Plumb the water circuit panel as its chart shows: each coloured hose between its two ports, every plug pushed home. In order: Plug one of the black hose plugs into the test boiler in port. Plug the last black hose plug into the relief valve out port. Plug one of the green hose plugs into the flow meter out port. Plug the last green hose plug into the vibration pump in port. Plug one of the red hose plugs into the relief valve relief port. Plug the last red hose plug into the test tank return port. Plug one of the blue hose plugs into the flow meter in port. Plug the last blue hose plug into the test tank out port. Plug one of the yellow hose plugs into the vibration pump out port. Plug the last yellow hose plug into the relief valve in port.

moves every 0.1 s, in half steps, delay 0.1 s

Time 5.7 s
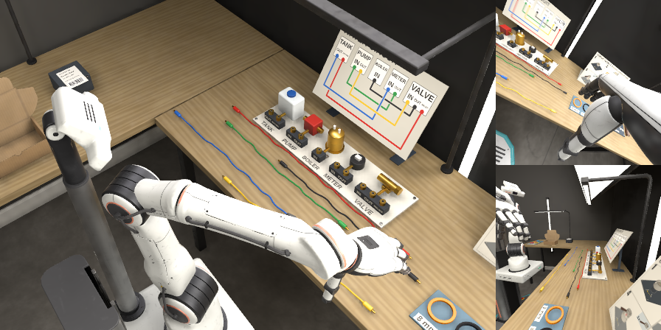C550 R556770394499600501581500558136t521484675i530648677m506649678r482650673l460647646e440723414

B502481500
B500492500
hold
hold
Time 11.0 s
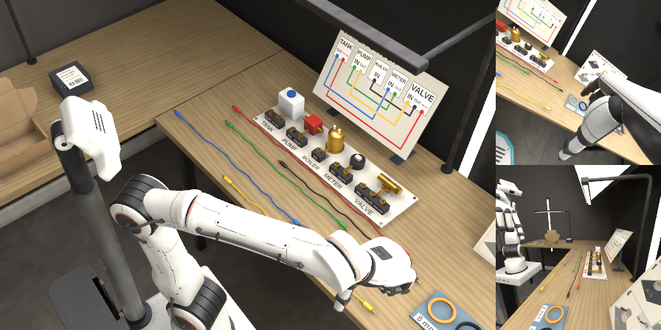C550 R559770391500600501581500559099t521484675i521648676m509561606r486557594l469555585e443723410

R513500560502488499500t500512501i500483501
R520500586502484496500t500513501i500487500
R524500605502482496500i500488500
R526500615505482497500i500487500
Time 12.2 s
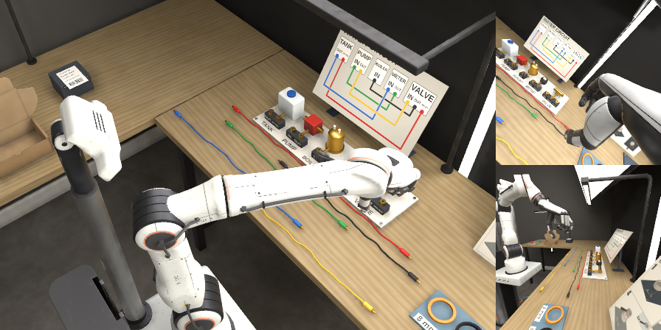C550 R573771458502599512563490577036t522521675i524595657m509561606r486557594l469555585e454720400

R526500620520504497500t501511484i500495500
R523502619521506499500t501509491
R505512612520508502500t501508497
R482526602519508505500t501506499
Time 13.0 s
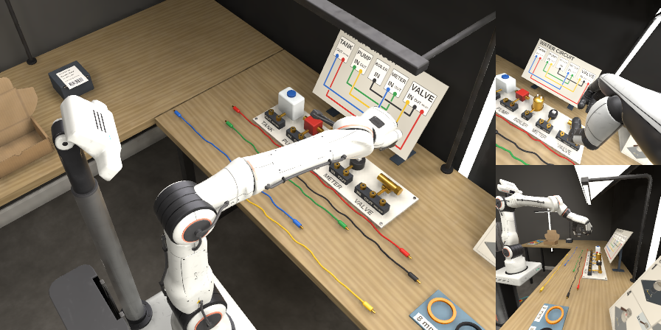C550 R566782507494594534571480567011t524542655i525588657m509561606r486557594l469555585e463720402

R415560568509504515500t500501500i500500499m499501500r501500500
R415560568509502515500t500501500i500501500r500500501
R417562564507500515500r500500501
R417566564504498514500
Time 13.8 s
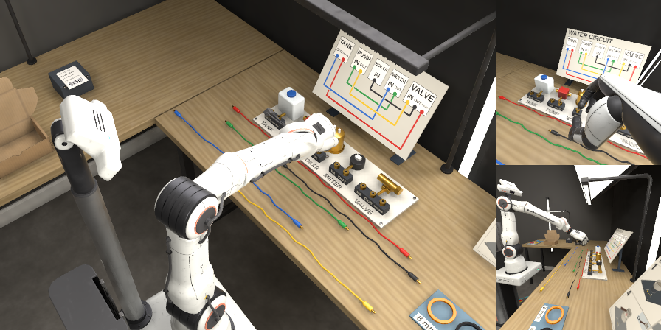C550 R529812536474589537575495566009t524545655i525588656m508562606r486557594l470555584e468721410

R484576512493504511500
R496552500495502508500
R502524496
hold
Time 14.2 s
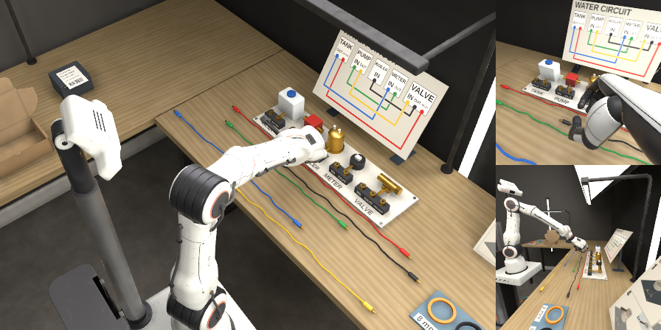C550 R525827538468589533576503564009t524545655i525588656m508562606r486557594l470555584e472722416

hold
hold
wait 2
R498498497
R500496496
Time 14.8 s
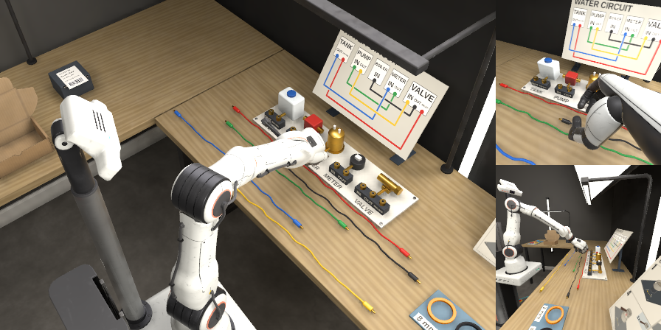C550 R525828538468589533576504564009t524545655i525588656m508562606r486557594l470555584e472722417

hold
hold
hold
R494518506
R491538512500502500500
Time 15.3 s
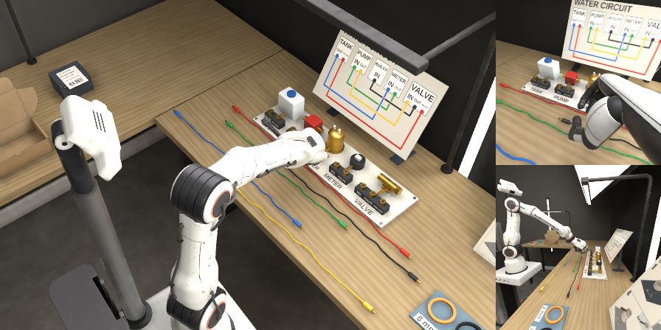C550 R525828538468589533576503564009t524545655i525588656m508562606r486557594l470555584e473722417

R490544515
R490540515500502500500
R489538513
R491534512
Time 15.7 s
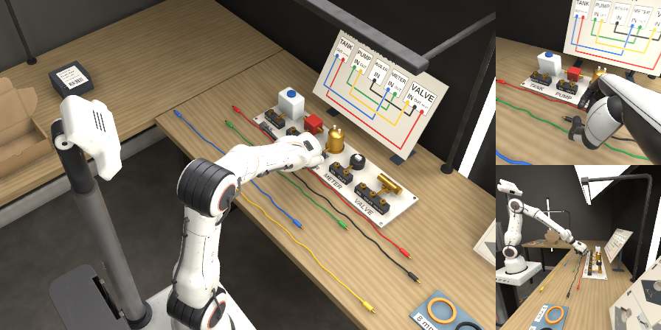C550 R523838542468589533577504564009t524545655i525588656m508562606r486557594l470555584e476724424

R494530509502502499500
R495530508
R494528506500502500500
R496526505
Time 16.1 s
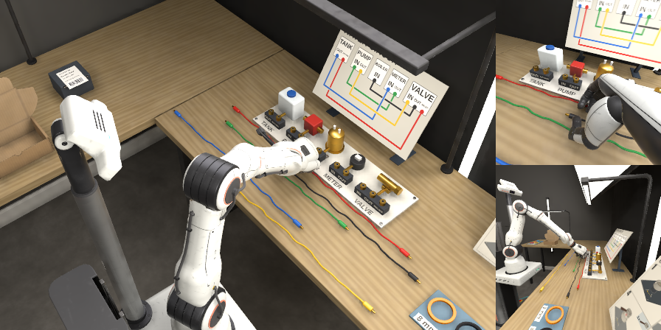C550 R522845544469589533578504563009t524545655i525588656m508562606r486557594l470555584e478726428

R498522501
R499518498
R499520498
R501518497i499504502
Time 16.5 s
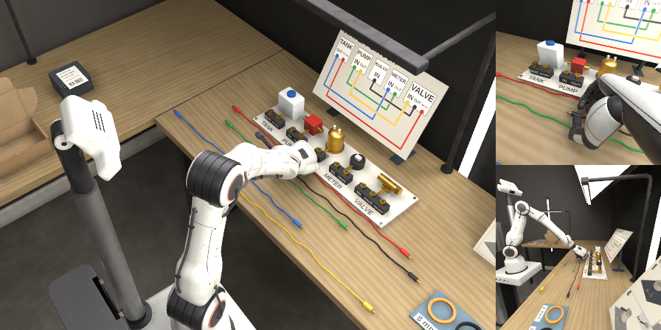C550 R521849545470589534578503562007t525546654i526585655m508562605r486557594l470555584e479726430

Ri498505503
R502516499t499499501
Ri498506503
Rt499499502
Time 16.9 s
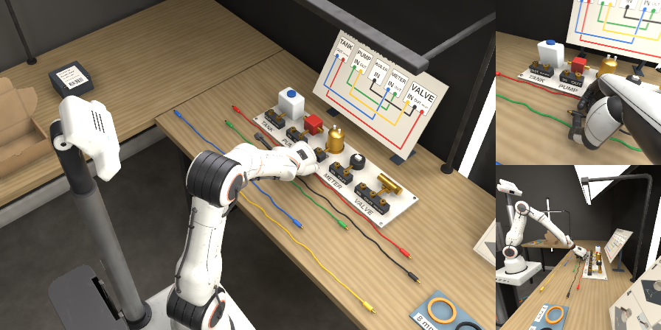C550 R521849545470589534578502563007t525545654i526585655m508562605r486557594l470555584e479726430

Ri498507503
R502510499i497508503
R502506499t499502502i499502503
Rt500505501i500497502
R503506498i500496501
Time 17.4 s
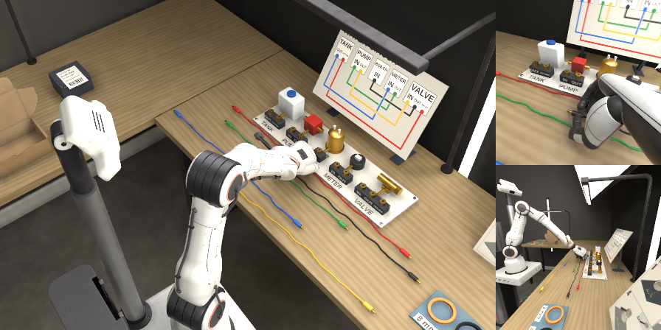C550 R521849545470589534578503563006t525546655i525585656m508562605r486557594l470555584e478726430

Rt499504500i500495500
Rt499504500i500495500
hold
Rt499499500i500499500
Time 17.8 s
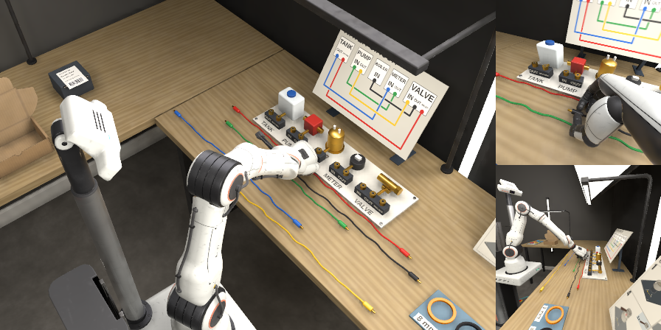C550 R522849545470589534578503562000t525551655i526581657m508562605r486557594l470555584e479726430

Rt501509495i502490495m500500498r500500498l500500498
Rt502518490i504482489m500500495r500500496l500500496
Rt503525486i505476485r500500496l501500496
Ri505477486m500500495r500500496l501501496
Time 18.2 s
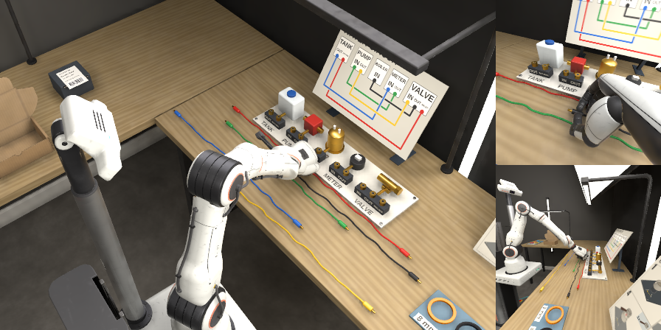C550 R522849545470589533578503562000t525553653i526579655m509562601r486557591l470555581e479727430

Rm500500496r500500496l501501496
Rm500500496r500500496
Rm500500496r500501496l500501497
Rm500500496r500501496l500501497
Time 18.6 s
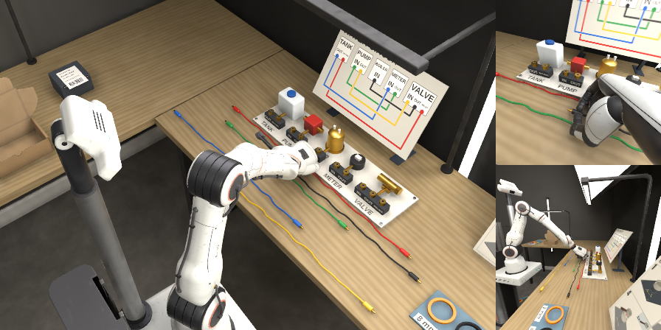C550 R522849545470589533578503562000t525553654i526579656m509562596r487557585l470557576e479727430

Rm500500496r499501496l500501497
R498502497500500500500m500500496r499501497
R499500498t503524487
Rt502517491i504484490m500500502r500500502l500500502
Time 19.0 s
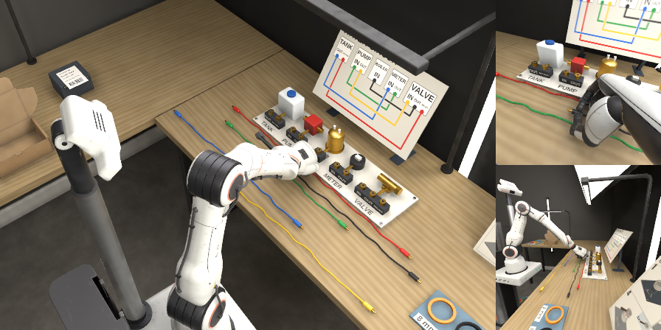C550 R522849545470589534578503562000t525553654i526579656m509562590r486558581l470558574e479726430

Rt500503497i501498497m500497506l501497504
Rt499493501i499508501m500499510r500500507l501498507
Rt499491501i499510501r500499506l500499505
R501498497t499491502i498510502m500500505l500500504
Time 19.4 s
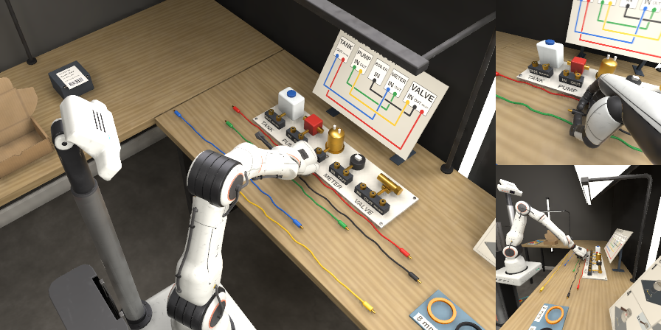C550 R522849545470589533578503562001t525549654i526583655m509560600r486557588l470556580e479726430

Rt499493502i498509502m500500503r500500503l500500503
Ri498508502m500500503r500500503
Ri499508502m500501503r500500503l501500503
Rt500498500i499508502r500500503
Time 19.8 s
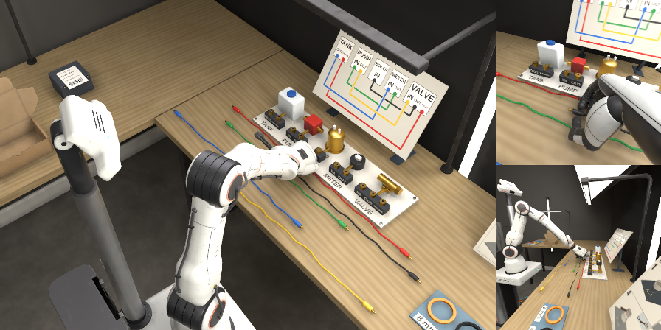C550 R521849545470589534578503563009t524543655i525586655m509560604r486557592l470555584e478726430

R504500500t500499500i498509502m500501502
R504488500i498509503
R505474497t500502500
R510464485t500503500i499503502
R513462471i501495499
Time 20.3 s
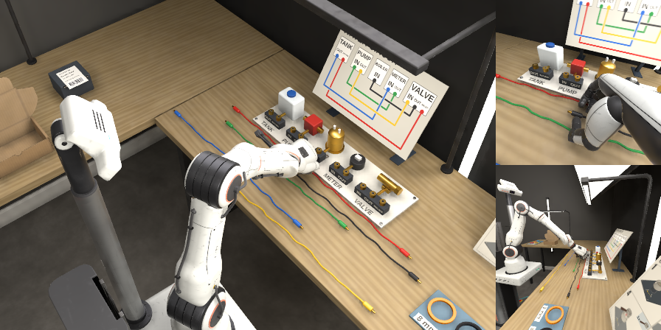C550 R522845545470589534578503562013t524543655i524595658m509561605r486557594l470555585e477725427

R514474466i501494499
R514488468i501495499
R508496479i500498499
Ri500499499
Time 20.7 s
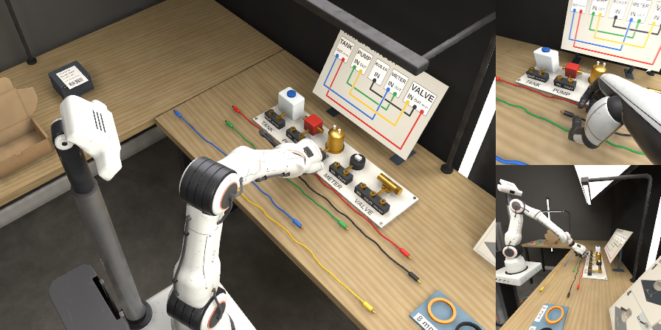C550 R525840538470589534578503562009t524545655i525589657m509561605r486557594l470555585e476724422

hold
hold
R496508512500502500500
R490518525500506500500
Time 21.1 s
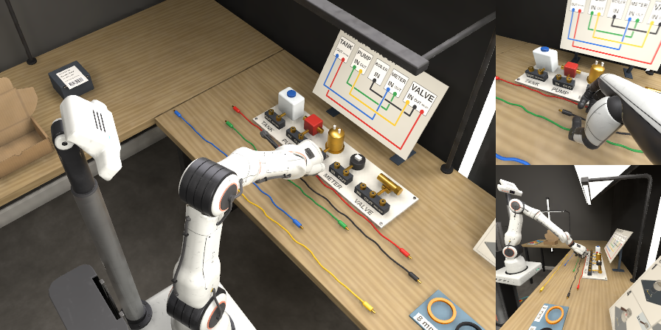C550 R525840538470589534578503562008t524545655i525589656m509561605r486557594l470555585e476724422

R486524527498506501500
R488520523500504500500
R492520517503504501500
R495520510501504502500
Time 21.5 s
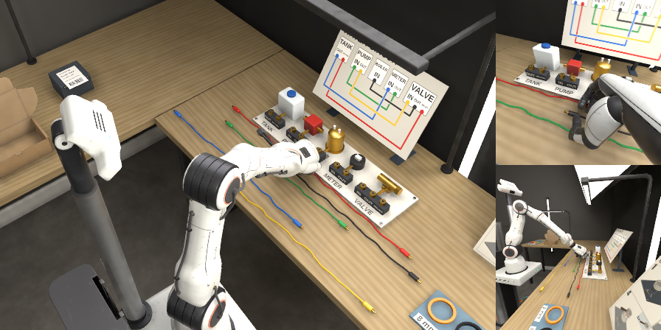C550 R523845544470589534580504560008t524545655i525589656m509561605r486557594l470555585e477725427

R498520504
R497522499
R496526498498500501500
R496528498i499503503
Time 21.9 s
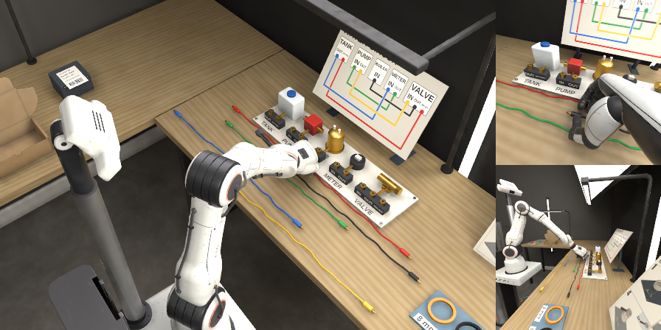C550 R523848546472589536582503558007t524545655i526586655m509561605r486557594l470555585e478726430

R495528496i499504503
R495528496i498505504
hold
Ri498506504
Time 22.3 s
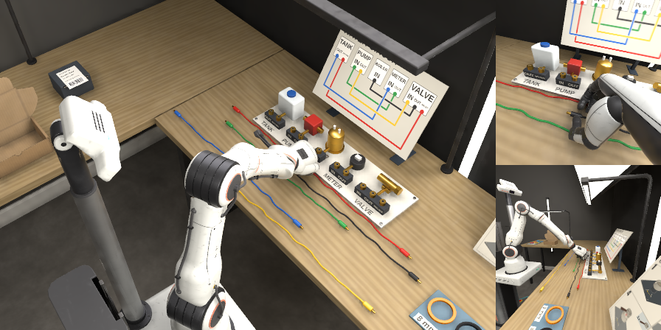C550 R523848546473589536582501557007t524545655i526585655m509561605r486557594l470555585e478726430

R495528496
R495518496497498507500i498507504
R495508496t500504500i499501502
R498508497t500506500i500496500
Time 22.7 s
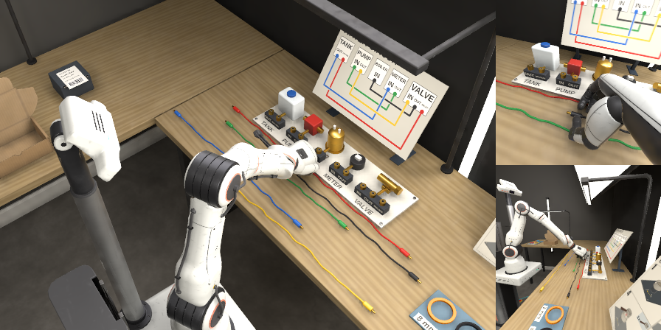C550 R522848546473589536582501557008t524545655i525587657m509561605r486557594l470555585e477726429

Ri501494499
Rt500504500i501494499
Rt500498500i501495500
Ri500495500
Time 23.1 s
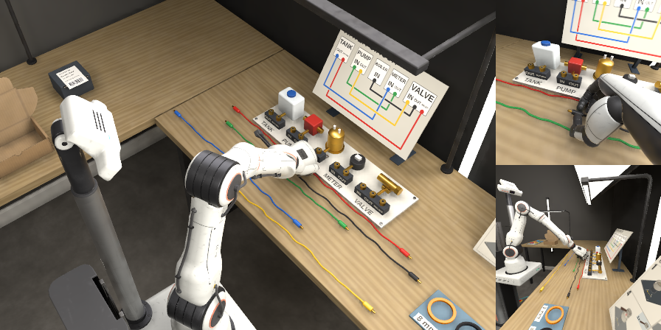C550 R522849546471589535581503558000t524551655i526581657m509561605r486557594l470555585e478726430

Rt501508496i501492496m500501498r500500498l500500498
Rt502520491i503483490m500500496r500500496l500500496
Rt504527486i505477485m500500495r500500496l501500496
R499498498t503526486i503477485m500500495r500500496l501501496
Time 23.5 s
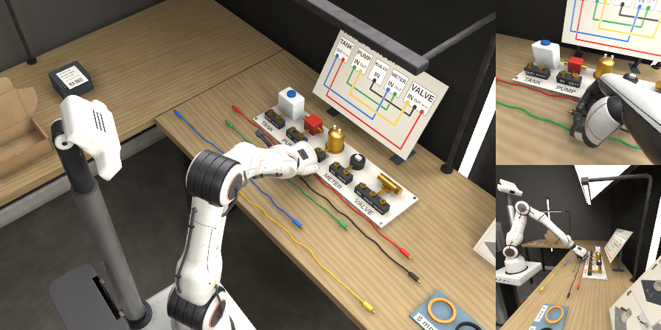C550 R522849545471589535581504558000t525552654i528578656m509562603r486557592l470555583e478726430

Ri501476484m500500495r500500496l501501496
Rt504526486m500500496r500500496
Rm500500496r500501496l500501497
R499498498m500500496r500501496l500501497
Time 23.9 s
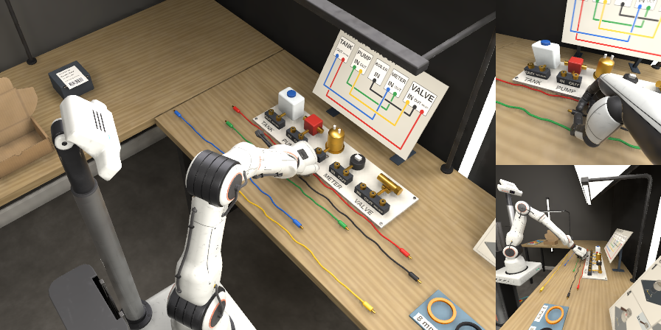C550 R522849545471589535581504558000t524553654i526578657m509562597r486557586l470556578e478726430

R499488498502500499500m500500496r500501496l500501497
R499472498502500496500m500501496r499501497l500501497
R499444498504494488500t503522488i504478486m500501497r499501497l500501497
R499420498507488477500t503518490i503482489m500501496r499501497l500501497
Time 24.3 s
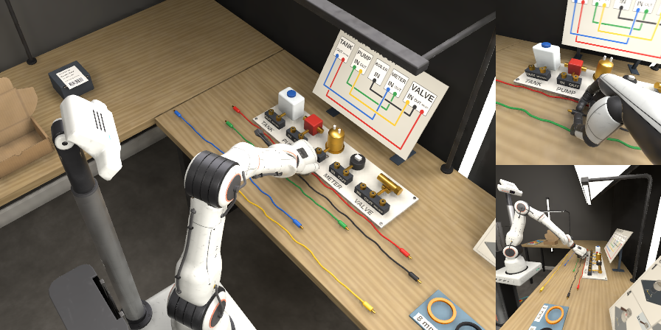C550 R522845546473589536581501559000t524553654i526578657m509562591r486558581l469558573e476725426

R499412498505478462500t502515493i502485492m500501497r500502498l500501498
R499418498500472453500t502513493i501486492m500502498l500501499
R497438499498476459500t502516492i502484491m500501500r500502500l500501500
R499458498498484471500t503519490i504481489m500500501r499502500
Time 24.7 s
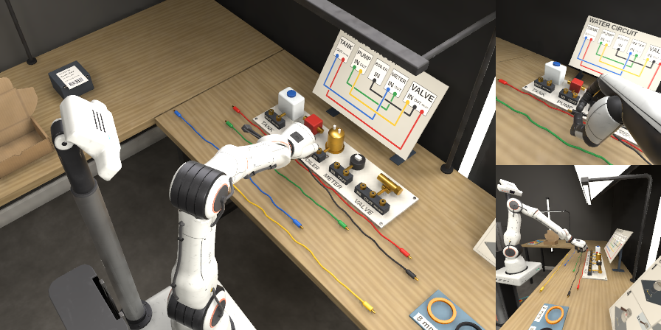C550 R523827546494593536566477571000t524553655i526578657m509564587r486560579l469560571e469722416

R500466500497488476500t503521488i504479487
R498464501497488476500t503517491i504483490r500501499
R498462501498486473500t502513493i503486492m500501499r500501499
R502450499497480460500t502516492i503484491m500501500
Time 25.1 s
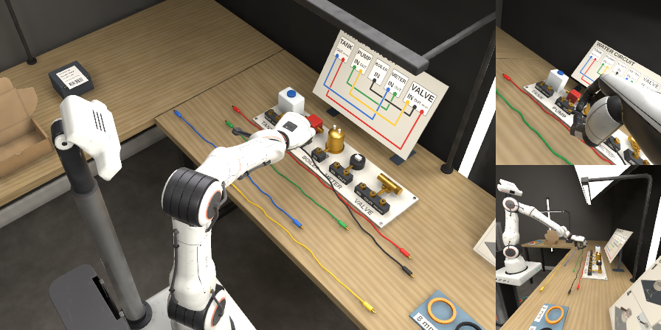C550 R524820546507593535555467577000t524553655i526578657m509564588r486561579l468560571e468721413

R506436499497474445500t502514493i503486492
R512432500496474439500t502516492i503484491m500499501
R520432502494474436500t503519490i504482489
R533442504491476435500t503521488i504479487r500500501l501499501
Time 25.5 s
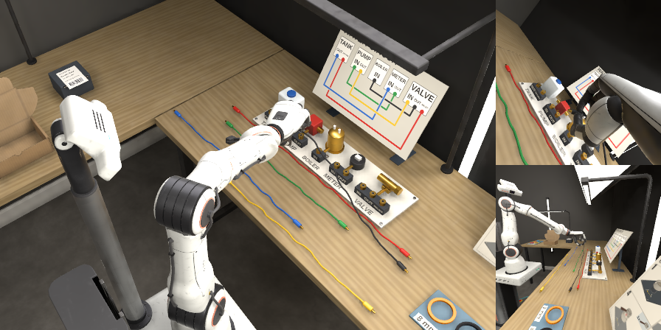C550 R527807546537586537524453585000t524553655i526578657m509565588r486562578l468560571e464720407

R544454504491478435500t503524487i505477485
R558480507487480436500t504526485i506475483
R565510507480480437500i505475483
R555550509475476440500
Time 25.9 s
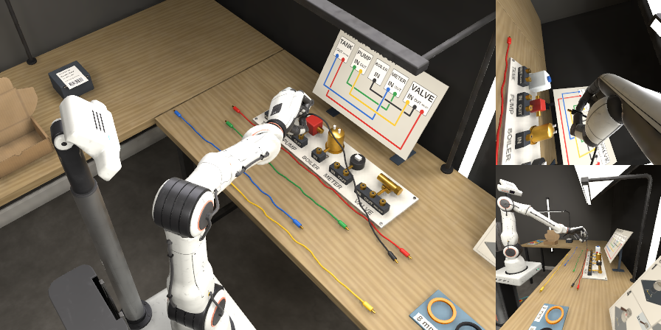C550 R538797548568562540485458590000t524553655i526578657m509564589r486562580l469559572e465720408

R538582509472472447500
R526604508472472458500
R520608506474478473500
R512582504484488489500
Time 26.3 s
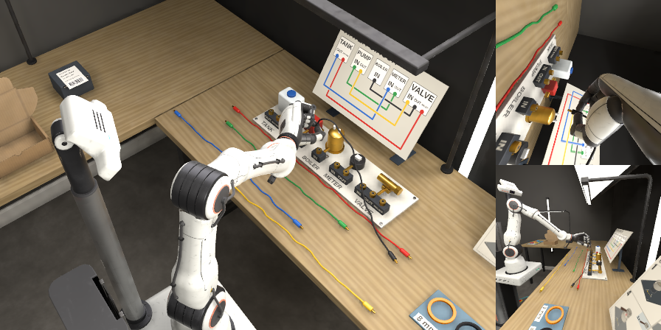C550 R548815551580539546454492588000t524553655i526578657m509564589r486562580l469559572e475724424

R508552502492496498500
R503520498497500502500
R501506497t503524486i505476484
Rt502520489i504480488r499500499l500501499
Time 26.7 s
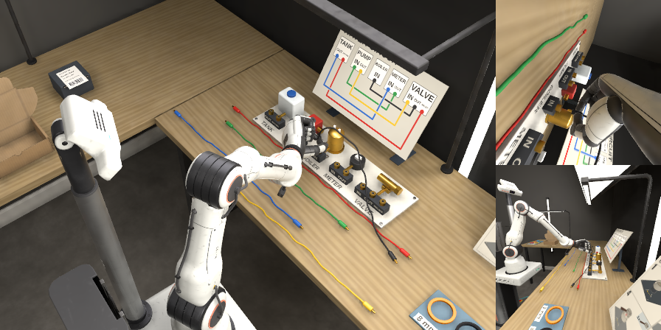C550 R550825552580539546451499587000t524553655i526578657m509564589r486562580l469559572e478726428

Rt502516492i503484491m500501499r499501498
Rt501512494i502487493
R500500496
R500510493503500501500r500499500l501499501
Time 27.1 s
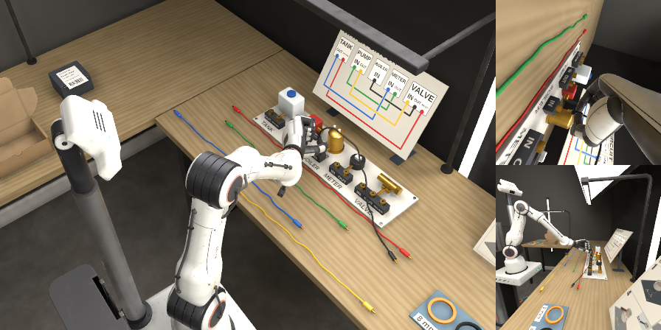C550 R550825552580540546451498587000t524553655i526578657m509565588r485562578l468560571e478726428

R502520492
R503518493t502514493i503486492m500499501r500500501
R502508496t502516492i503484491
R501506497t501512494i502487493
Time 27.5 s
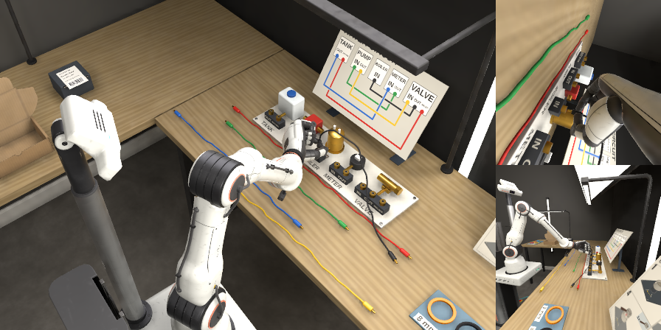C550 R551829551579539546451497587000t524553655i526578657m509564588r485561579l468559572e480727430

R499508498r500500499
R499510498
R500512496t502515492i503485491
R500510496t503518491i504483490
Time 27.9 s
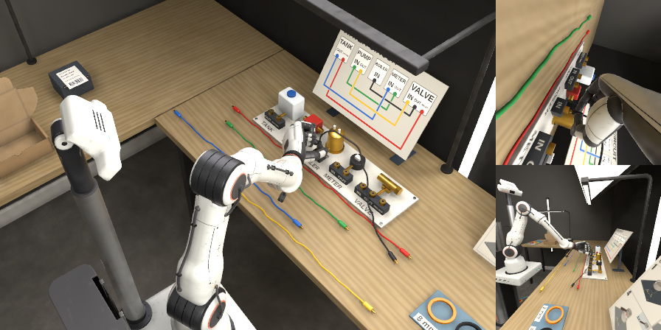C550 R550830552579539547451497587000t523553655i526578657m509564589r486561579l468559572e480727431

R501508497t503520490i504480488
Rt504522488i505478486
Rt504525486i505476484
Rt503520489i504480488
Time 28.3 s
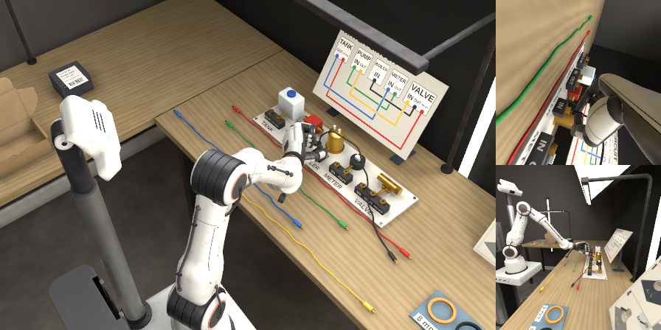C550 R550831551579539547451497587000t523553654i526578657m509564589r486561579l468559572e481727432

R499502498t501507497i501493497
R498500497t500499500i499500500
Rt500498500i500501500
R501498497t500498500i500502500
